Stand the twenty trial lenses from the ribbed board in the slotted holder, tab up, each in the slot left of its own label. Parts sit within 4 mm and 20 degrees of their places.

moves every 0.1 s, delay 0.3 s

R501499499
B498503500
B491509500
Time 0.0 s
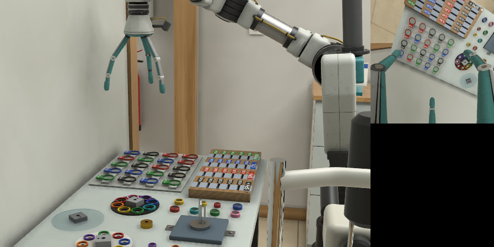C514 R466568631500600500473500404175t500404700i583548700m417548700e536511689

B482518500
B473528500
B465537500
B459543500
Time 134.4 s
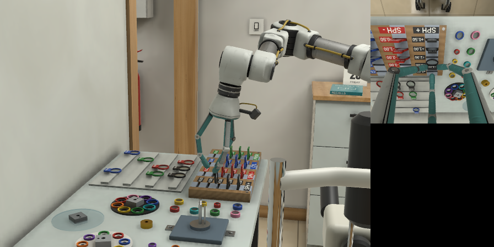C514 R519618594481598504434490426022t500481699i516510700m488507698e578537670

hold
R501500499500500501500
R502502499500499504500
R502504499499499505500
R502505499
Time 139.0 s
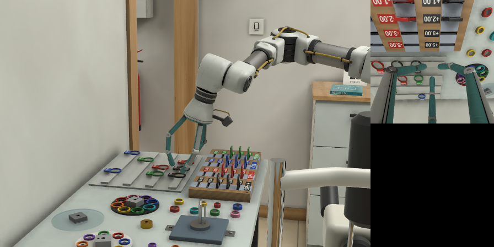C514 R492623612467594506436483425034t500477699i520512700m480512699e579544673

R464505528502501507500
R473504521
R482502514501500503500
hold
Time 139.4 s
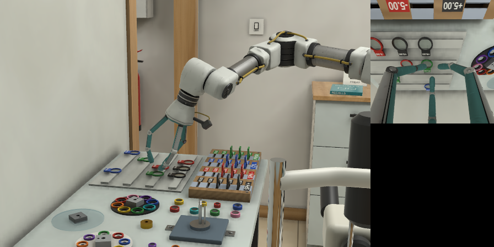C514 R477625624460591509437480425034t500477699i520512700m480512699e578547673

hold
hold
hold
hold
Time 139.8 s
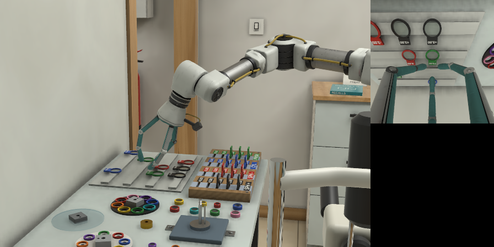C514 R472626628458590510437479425034t500477699i520512700m480512699e578548672

hold
hold
R501498498
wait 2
R498506499500500501500
R496514499
R496520500500499501500
R497518500
R499511500
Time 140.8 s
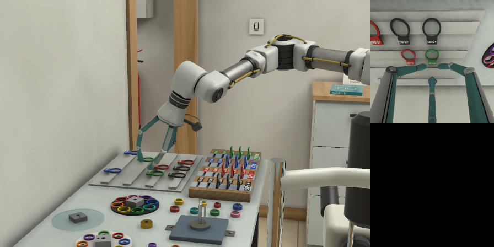C514 R471628628457590510438478425034t500477699i520512700m480512699e578549672

R500505499
hold
Rt500502500i498498500m502499500
Rt500504500i496497500m504498500
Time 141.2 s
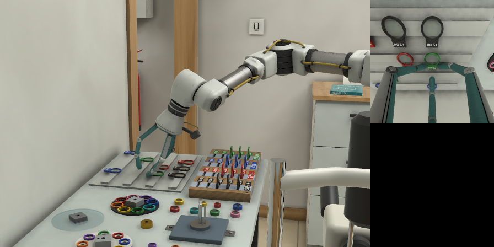C514 R470633628457590509438478424034t500477699i520512700m480512699e577552672

Rt500504500i496497500
Rt500504500i497498500m504498500
Rt500502499i496497498m503498499
Rt500503499i495496498m503498499
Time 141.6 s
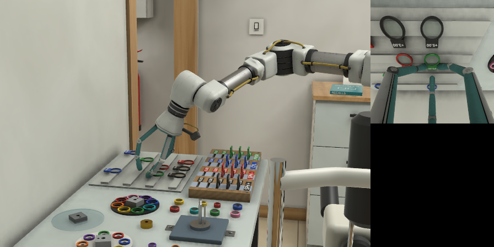C514 R470633628457590509438478424027t500479699i517510700m483510699e577553672

R501497499t500504499i493495498m504498499e500497500
R502491500501500503500t500505499i495496499e502495503
R505484502501500505500i496495499
R512480511502500509500
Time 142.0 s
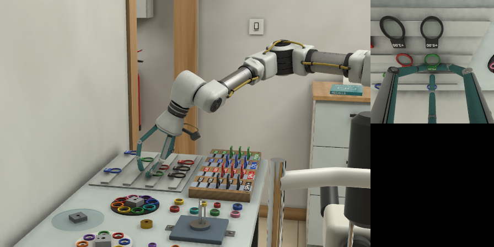C514 R470633628457590509438478424023t500480699i515510699m487508698e577552672

R520480521502500511500
R530486536503500511500
R538491546502500511500i497493498e553506546
R542495553502500510500e561508547
